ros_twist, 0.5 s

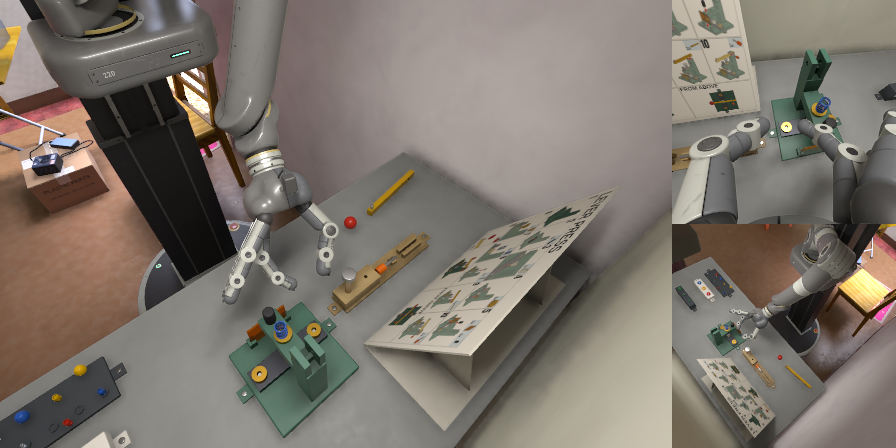R 573 74 162, 76 -15 -64, -17 -98 3, 37, tips 0 -31 175, 30 125 157, 0 29 178, -30 125 157. Camera 860 -82 667, -51 39 -76, 61 79 0

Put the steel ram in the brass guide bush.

twist: {linear: {x: -0.038, y: 0.166, z: -0.039}, angular: {x: 0.02, y: -0.12, z: -0.14}}
gripper: {position: 0.036}
thumb: {thumb_x: 0.000, thumb_y: 0.000, thumb_z: 0.000}
index: {index_x: 0.000, index_y: 0.000, index_z: 0.000}
middle: {middle_x: 0.000, middle_y: 0.000, middle_z: 0.000}
ring: {ring_x: 0.000, ring_y: 0.000, ring_z: 0.000}
